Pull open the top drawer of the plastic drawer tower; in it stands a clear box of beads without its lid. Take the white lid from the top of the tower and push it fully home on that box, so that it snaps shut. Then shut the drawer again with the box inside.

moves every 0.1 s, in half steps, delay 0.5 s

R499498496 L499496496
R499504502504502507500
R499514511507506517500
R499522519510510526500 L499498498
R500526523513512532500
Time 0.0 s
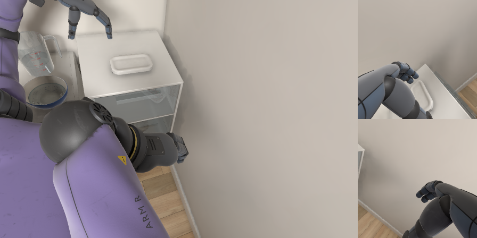C554 R502590287500600500593500536083t517489604i526592607m507592607e515552209 L449588380499600500406499465083t517511604i526408607m507408607e380600384

R498528523516512533500
R498528523514514534500
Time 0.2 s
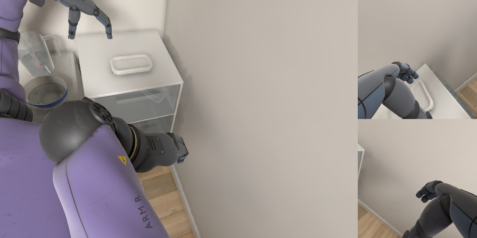C554 R502590287499600500593501536083t517489604i526592607m507592607e515552209 L449588380499600499406499465083t517511604i526408607m507408607e380600384

R498530523513514532500
R498530523513512532500
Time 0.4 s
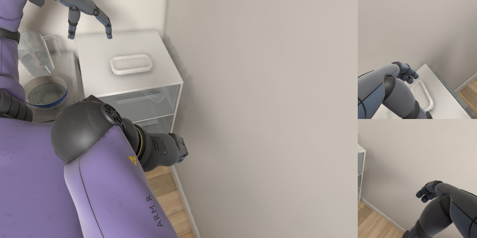C554 R502593289489599504594509532083t517489604i526592607m507592607e517555210 L450588380499600499406499465083t517511604i526408607m507408607e380600384

R498530523516512533500
R498530523516512533500
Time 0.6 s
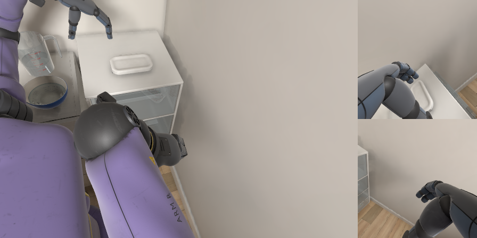C554 R502596292477597511594519529083t517489604i526592607m507592607e520559211 L450588380499600499406499465083t517511604i526408607m507408607e380600384

R498530523513512532500
R496530524513512532500
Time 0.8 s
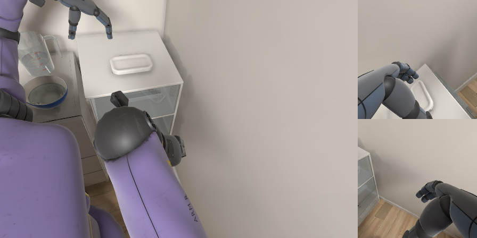C554 R502600295466593517592529525083t517489604i526592607m507592607e523564212 L450588380499600499406499465083t517511604i526408607m507408607e380600384

R494530524514512534500
R494530524514514534500e516548498
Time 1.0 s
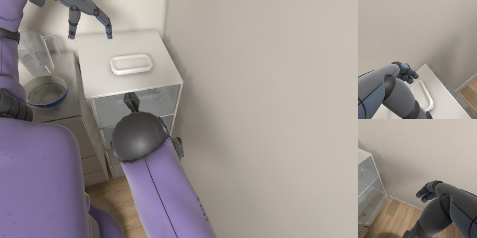C554 R501602298458588521590537523083t517489604i526592607m507592607e524566212 L450588380499600499406499465083t517511604i526408607m507408607e380600384

R494532524514514534500
R493532525515512531500
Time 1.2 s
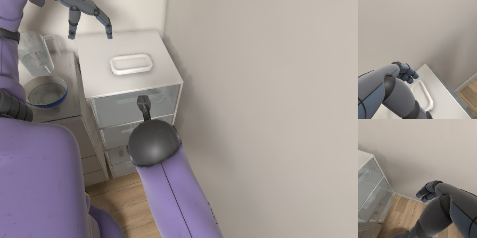C554 R501606302447579530585549521083t517489604i526592607m507592607e528574212 L450588380499600499406499465083t517511604i526408607m507408607e380600384

R491532527515512531500
R489532528514512534500
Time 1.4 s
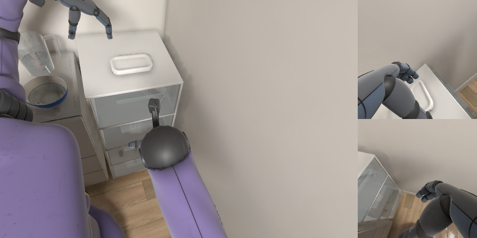C554 R501609304441573535581555520083t517489604i526592607m507592607e529577212 L450588380499600499406499465083t517511604i526408607m507408607e380600384

R486532531514512534500
R486532531513512532500
